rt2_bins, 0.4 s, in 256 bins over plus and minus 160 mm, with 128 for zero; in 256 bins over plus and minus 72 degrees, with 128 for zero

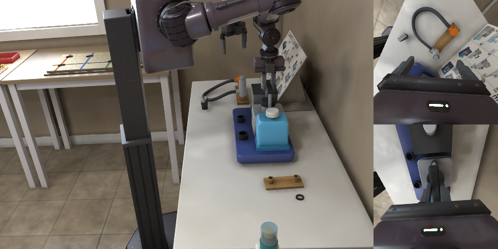R 433 -30 231, 1 0 -100, 97 -25 1, 21. L 422 373 268, 1 0 -100, 94 34 1, 110. Base. Camera -118 -1350 872, 14 86 -49, 98 -20 -8

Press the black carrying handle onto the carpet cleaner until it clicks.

0 129 128 113 128 128 128 231 128 128 128 128 128 128 0 128 128 128
